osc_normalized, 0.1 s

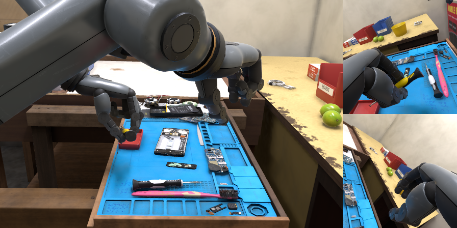R 719 -371 196, 40 18 -90, 81 39 44, 31, tips 17 23 124, 26 71 125, 6 71 125, -13 40 67. L 610 -184 86, 18 -30 -94, -98 2 -20, 2, tips 17 -36 123, 24 -56 125, 6 -54 124, -14 -43 57. Camera 451 -746 353, 39 85 -36, 91 -40 3

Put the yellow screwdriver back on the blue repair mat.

[0.000, 0.000, 0.000, 0.000, 0.000, 0.000, 0.35, 0.000, 0.000, 0.000, 0.000, 0.000, 0.000, 0.000, 0.000, 0.000, 0.000, 0.000, 0.000, -0.010, -0.016, -0.055, 0.101, 0.047, -0.072, 1.00, 0.000, 0.000, 0.000, 0.000, 0.000, 0.000, 0.000, 0.000, 0.000, 0.000, 0.000, 0.000]
